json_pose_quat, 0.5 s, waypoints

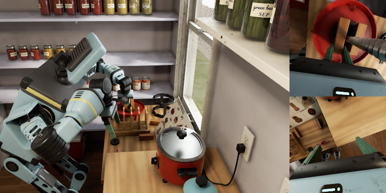R 443 -234 370, 26 0 -97, 0 -100 0, 110. L 383 449 110, -5 27 -96, 99 17 0, 25. Base. Camera 638 -1146 1004, -6 89 -46, 100 8 1
{"right": {"position": [0.443, -0.234, 0.370], "rotation": [0.001, 0.992, 0.001, 0.130], "gripper": 0.110}, "left": {"position": [0.383, 0.449, 0.110], "rotation": [0.105, -0.640, -0.756, -0.087], "gripper": 0.025}, "base": [0.000, 0.000, 0.000]}

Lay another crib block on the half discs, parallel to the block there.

{"right": {"position": [0.442, -0.234, 0.370]}, "left": {"position": [0.383, 0.448, 0.100], "rotation": [0.104, -0.640, -0.756, -0.087], "gripper": 0.016}, "base": [-0.001, 0.000, 0.000]}
